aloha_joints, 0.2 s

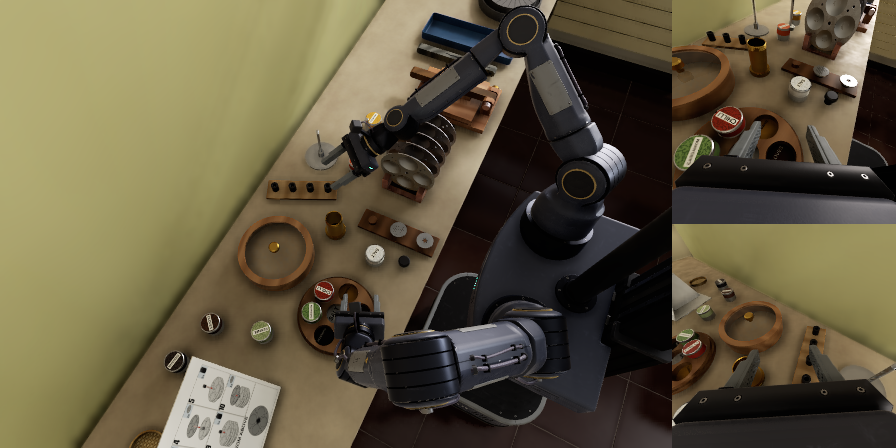R joints 20 53 35 97 28 -2 92, 622 -29 160, 59 60 -54, 71 -70 0, 71. L joints 27 36 -10 117 -118 -47 -156, 413 223 79, 33 -72 -62, -91 -42 0, 64. Torso joints 539. Base. Camera 270 485 1138, 25 -36 -90, -88 -46 -6
[0.464, 0.636, -0.179, 2.045, -2.051, -0.821, -2.731, 0.59, 0.348, 0.919, 0.610, 1.698, 0.494, -0.038, 1.614, 0.64, 0.539, 0.000, 0.000, 0.000]

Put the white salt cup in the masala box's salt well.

[0.384, 0.664, -0.115, 2.076, -1.986, -0.733, -2.736, 0.59, 0.348, 0.919, 0.611, 1.699, 0.494, -0.038, 1.614, 0.64, 0.539, 0.000, 0.000, 0.000]
